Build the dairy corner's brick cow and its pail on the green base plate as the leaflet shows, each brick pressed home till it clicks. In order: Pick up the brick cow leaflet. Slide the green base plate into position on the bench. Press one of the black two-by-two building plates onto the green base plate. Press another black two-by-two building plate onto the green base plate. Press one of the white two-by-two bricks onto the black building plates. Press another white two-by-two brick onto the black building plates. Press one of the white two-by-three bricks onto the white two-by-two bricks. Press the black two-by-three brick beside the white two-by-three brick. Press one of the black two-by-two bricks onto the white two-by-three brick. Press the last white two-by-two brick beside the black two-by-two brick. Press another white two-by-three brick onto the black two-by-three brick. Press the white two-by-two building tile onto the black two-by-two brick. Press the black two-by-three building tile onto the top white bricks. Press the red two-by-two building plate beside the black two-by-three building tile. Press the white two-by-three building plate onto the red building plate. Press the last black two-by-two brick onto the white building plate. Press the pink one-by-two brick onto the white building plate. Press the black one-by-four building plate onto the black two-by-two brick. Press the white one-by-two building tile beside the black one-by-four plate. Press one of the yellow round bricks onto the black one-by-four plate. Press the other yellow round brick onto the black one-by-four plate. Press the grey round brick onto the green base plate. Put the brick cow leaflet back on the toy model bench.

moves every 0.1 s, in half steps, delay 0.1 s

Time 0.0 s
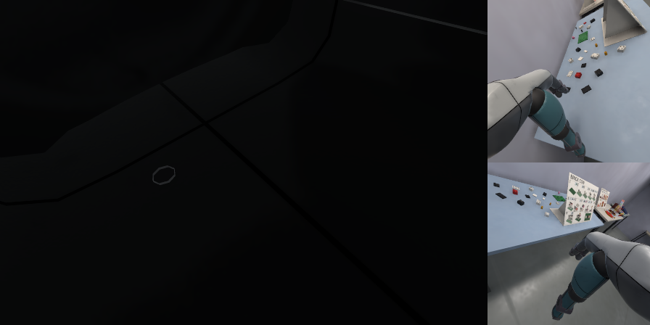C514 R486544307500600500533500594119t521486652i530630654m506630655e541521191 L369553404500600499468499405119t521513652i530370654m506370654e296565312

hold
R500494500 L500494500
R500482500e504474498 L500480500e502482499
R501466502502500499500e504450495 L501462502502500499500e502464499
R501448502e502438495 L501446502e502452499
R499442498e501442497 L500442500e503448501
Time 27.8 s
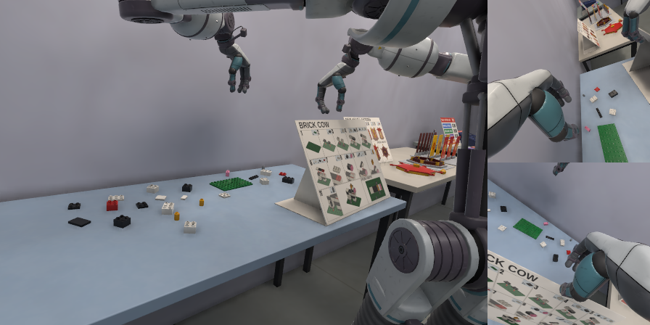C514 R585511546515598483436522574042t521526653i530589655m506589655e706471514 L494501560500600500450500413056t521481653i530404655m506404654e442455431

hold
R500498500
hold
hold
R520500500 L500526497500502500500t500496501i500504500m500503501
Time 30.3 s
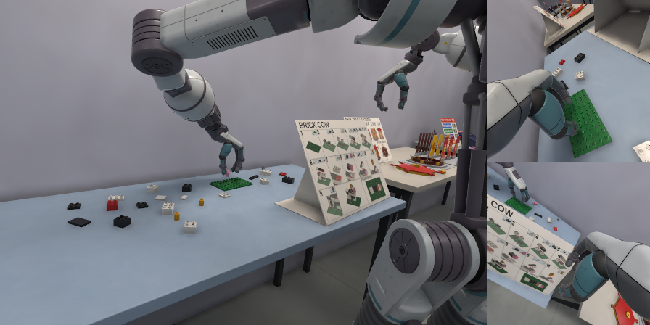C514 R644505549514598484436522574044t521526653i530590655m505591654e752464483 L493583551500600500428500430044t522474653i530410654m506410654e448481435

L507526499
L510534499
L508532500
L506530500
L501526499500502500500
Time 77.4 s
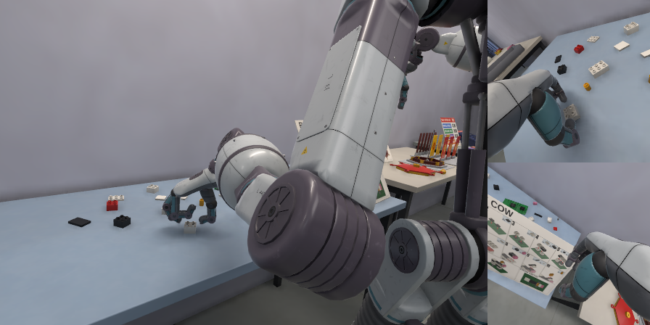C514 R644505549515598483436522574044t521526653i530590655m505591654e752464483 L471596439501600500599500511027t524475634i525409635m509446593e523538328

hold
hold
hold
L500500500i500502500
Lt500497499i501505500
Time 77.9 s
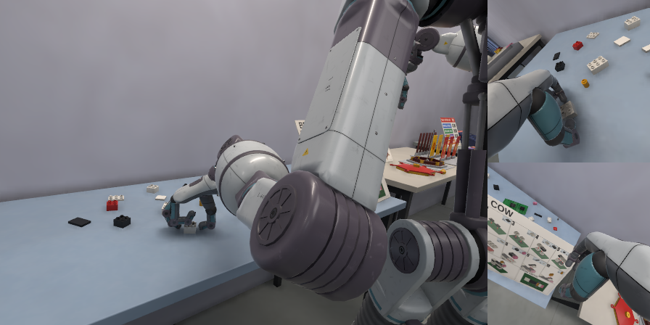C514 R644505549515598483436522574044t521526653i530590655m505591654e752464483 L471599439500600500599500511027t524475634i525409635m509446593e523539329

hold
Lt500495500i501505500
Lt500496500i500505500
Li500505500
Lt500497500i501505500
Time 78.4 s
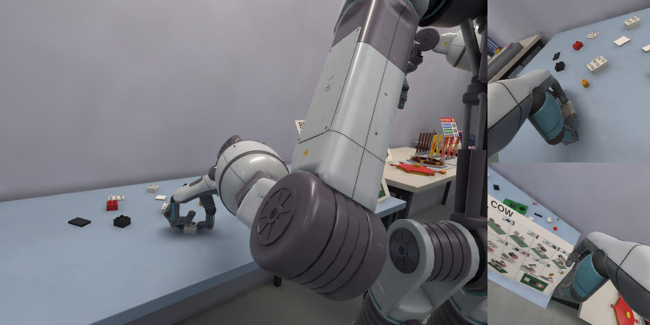C514 R644505549515598483436522574044t521526653i530590655m505591654e752464483 L471599439500600500599500511018t524470633i526417635m509446593e523539329

Lt500497500i501505500
Lt500499499i500502499
Lt501494498i501507497m500500497
Lt501487495i502512494m500501496
Lt501486495i502513494
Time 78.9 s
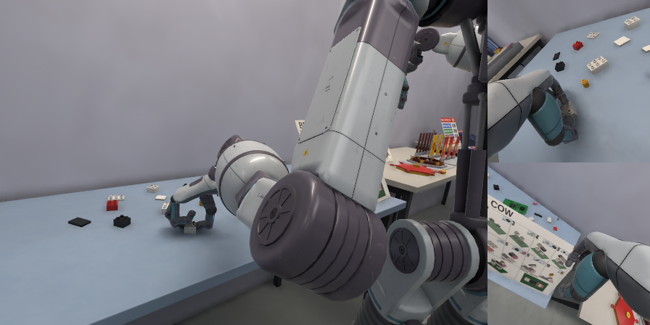C514 R644505549515598483436522574044t521526653i530590655m505591654e752464483 L471599439500600500599500511014t525468633i526420635m509446591e523539329

Lt501485495i503516494m500500496
Li503516493m500500496
Lm500500496
Lm500500496
hold
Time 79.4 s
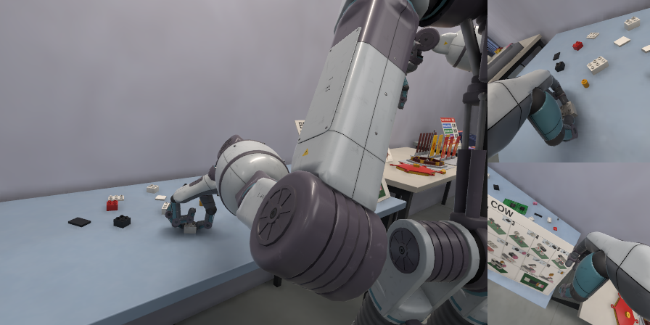C514 R644505549515598483436522574044t521526653i530590655m505591654e752464483 L471599439500600500599500511013t525466633i526420635m509446585e523539329

L500498500m500500496
L500488500
L500476500m500499497
L500470500
L500472500
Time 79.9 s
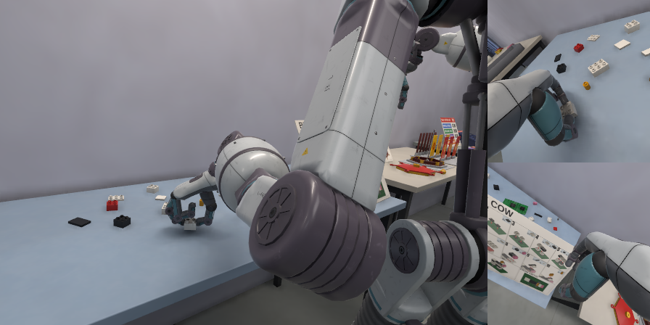C514 R644505549515598483436522574044t521526653i530590655m505591654e752464483 L471595439500600500599500511013t525466633i526420635m509445580e523539328

L500484500m500499499
L500494500
L500500500499500501500
hold
hold
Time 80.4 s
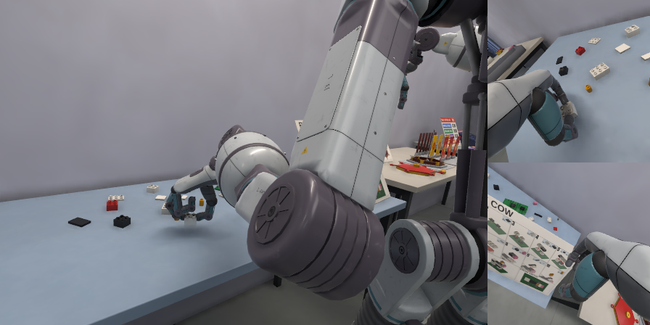C514 R644505549515598483436522574044t521526653i530590655m505591654e752464483 L471593439500600500599500511014t525466633i526420635m509444579e522538328

Le489494497
Le462478490
L501500501e439466490
Le431460490
L501502499500500497500e426454491
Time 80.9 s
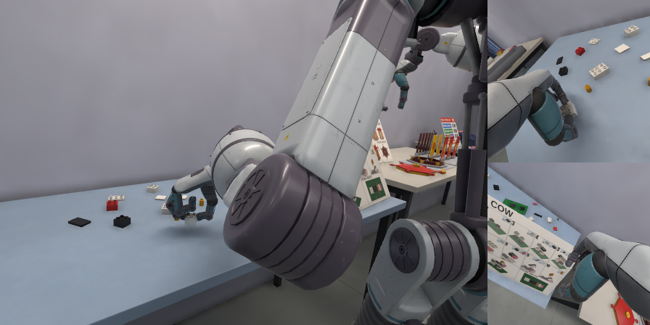C514 R644504549515598484436522574044t521526653i530590655m505591654e752464483 L471592439499600500599501511014t525466633i526420635m509444579e515535327

Le422450496
Le422450504
L501500499e429452506
Le431452510
L503500500499500499500e428450515
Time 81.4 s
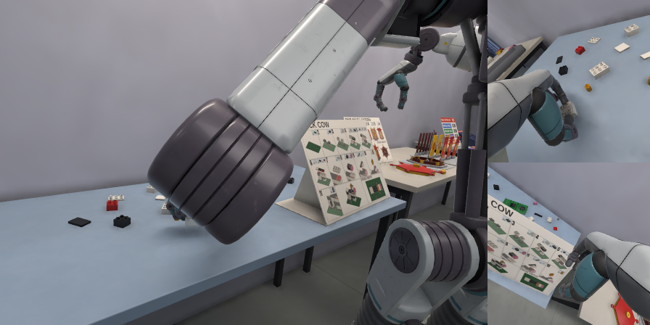C514 R644504549515598484436522574044t521526653i530590655m505591654e752464483 L471592439499600501599500511014t525466633i526420635m509444579e496522327

Le431450518
L500496506e432450525
L500504494e433446524
Le434444530
L501498501e436444532
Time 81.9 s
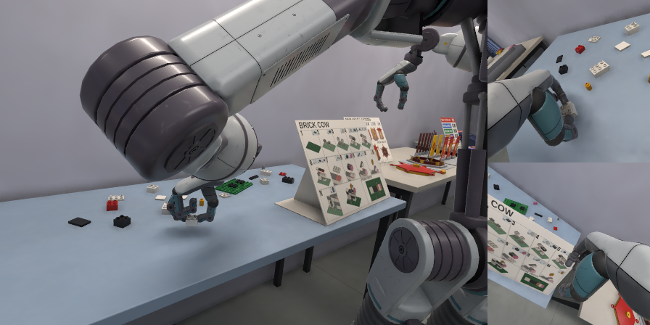C514 R644505549515598483436522574044t521526653i530590655m505591654e751464483 L471593439499600500599501511014t525466633i526420635m509444579e478509332

L501500501499500499500e439446538
L500500500e442448541
L501500499e443446542
L501500499499500499500e446446545
Le448446552
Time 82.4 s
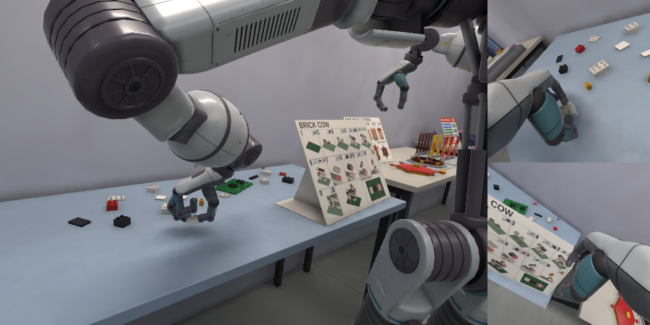C514 R644505549515598483436522574044t521526653i530590655m505591654e752464483 L471592439499600501599501511014t525466633i526420635m509444579e462494342

Le450446552
L500500500e455448554
Le459448561
L501502499e460448565
L501500499499500499500e463448568
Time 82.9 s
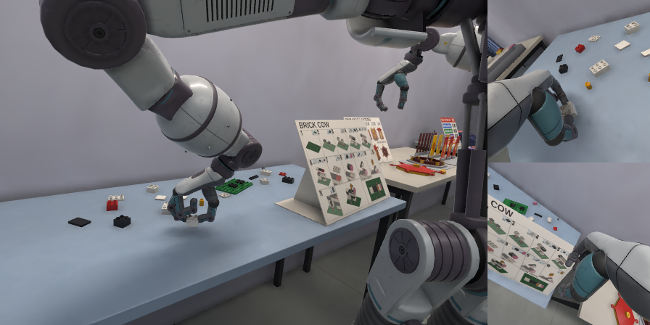C514 R644505549515598483436522574044t521526653i530590655m505591654e752464483 L471593439499600501599501511014t525466633i526420635m509444579e450480356

Le469452565
Le472452568
L500500500499498499500e480466554
hold
hold
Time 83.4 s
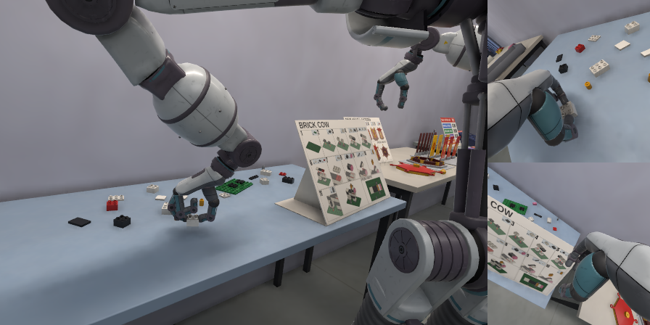C514 R644504549515598484436522574044t521526653i530590655m505591654e752464483 L471593439500600500599500511014t525466633i526420635m509444579e442468372

hold
hold
hold
L501482501e503500483
L503464508500502500500e513502459
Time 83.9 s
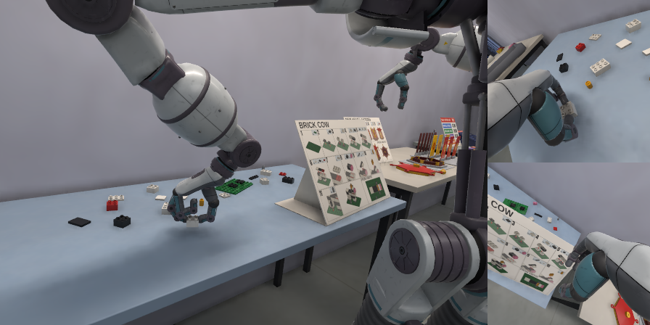C514 R644505549515598483436522574044t521526653i530590655m505591654e752464483 L471592439500600500599500512014t525466633i526420635m509444579e442468373

L504466527500504500500e517528460
L507478552501506501500e511542494
L507492564499506501500
L506494574501508501500e503540531
L507496572500508500500e517566503
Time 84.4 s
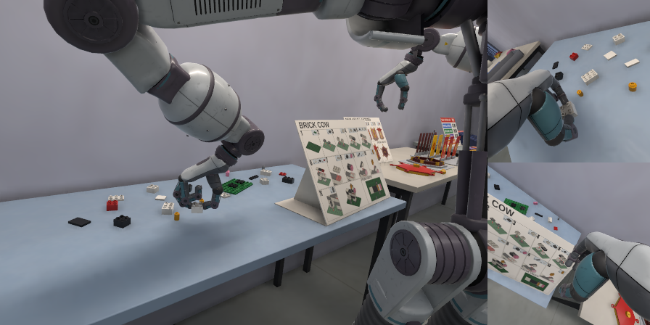C514 R644505548515598484436522574044t521526653i530590655m505591654e752465484 L472586450500600500600501507014t525466633i526420635m509444579e443474370

L510500569501508499500e534594486
L511502576501510499500e548618489
L511498596503514500500e559630500
L514502608501516501500e568638514
L517502619503518500500e557614545
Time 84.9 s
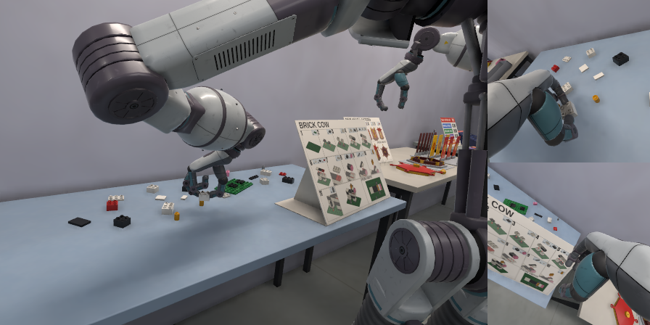C514 R644504548515598484436522574044t521526653i530590655m505591654e752464483 L476586472500600499600499498014t525466633i526420635m509444579e453500370

L518500626503520500500
L518498629504522501500
L521500629503522500500
L527502629503522500500e527540598
L534502627503522500500e530534598
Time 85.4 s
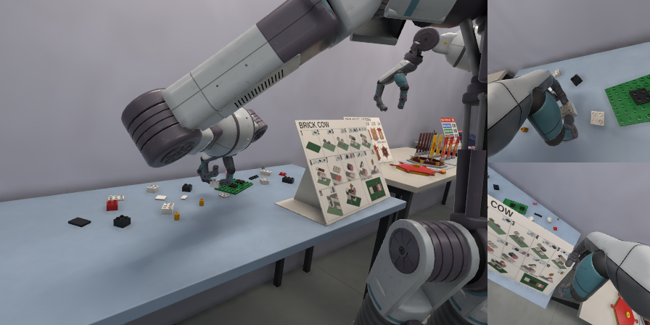C514 R644505549515598483436522574044t521526653i530590655m505591654e752464484 L482586506501600499598499479014t525466633i526420635m509444579e464522391

L539502624503520500500e535534595
L548504619503518500500e542534593
L558502615503518500500e547532595
L564504609503516500500e549528589
L562512599503514500500e552524581
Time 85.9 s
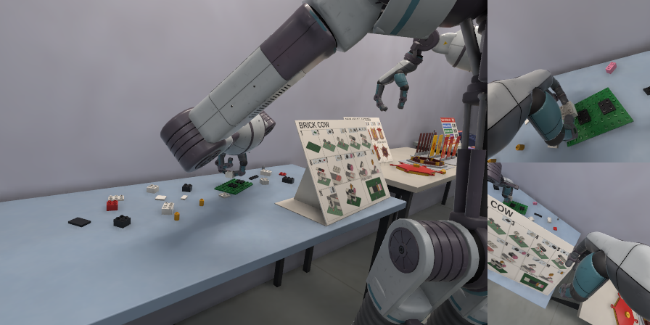C514 R644505549515598483436522574044t521526653i530590655m505591654e752464483 L497586542500600499592499460014t525466633i526420635m509444579e477533423

L548520576503510500500e544518561
L530530544501506499500
L514534517501504499500
L501518504
hold
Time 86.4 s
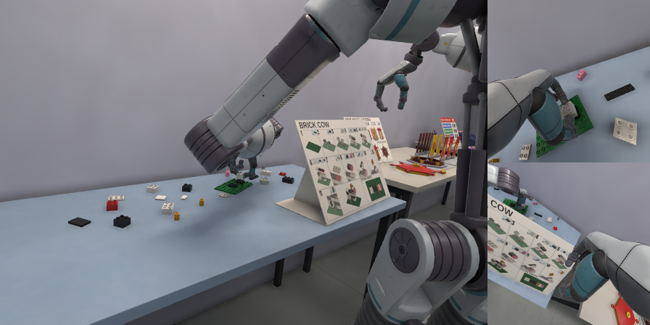C514 R644505549515598483436522574044t521526653i530590655m505591654e752464483 L504591554500600499589499455014t525466633i526420635m509444579e484536433

hold
hold
hold
L499506501503496503500
L496510501504494504500
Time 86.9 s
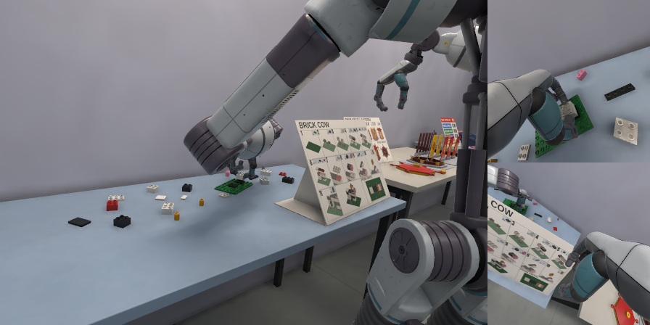C514 R644505549515598483436522574044t521526653i530590655m505591654e752464483 L504591554500600500589500455014t525466633i526420635m509444579e484536432

L497514500
L499512501
L500512500
L500510500
L501516499
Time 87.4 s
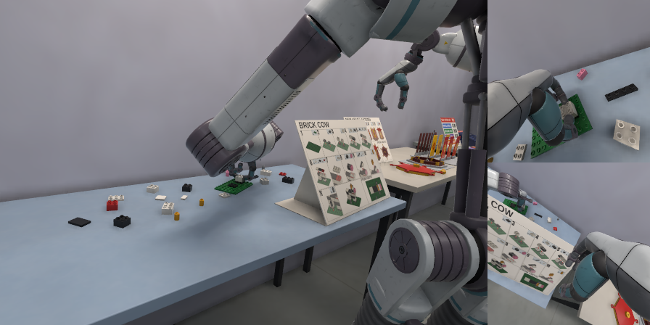C514 R644505549515598484436522574044t521526653i530590655m505591654e752464483 L504594554499600502590502457014t525466633i526420635m509444579e486537432

L501520499
L501522499
L500522497
hold
hold
